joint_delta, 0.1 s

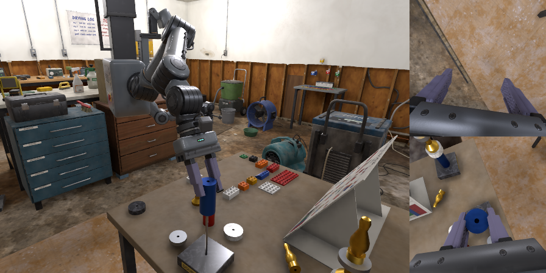R joints -18 135 -107 82 37 19 12, 6 -903 1029, 6 -49 -87, -99 -12 0, 37. L joints 33 -2 -7 69 14 -101 128, 607 205 724, 1 -1 -100, -71 -70 0, 94. Torso joints 397. Base. Camera -221 -1316 1323, 44 83 -34, 89 -46 1

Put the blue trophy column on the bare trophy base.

R482480507503505473503463 B500500500
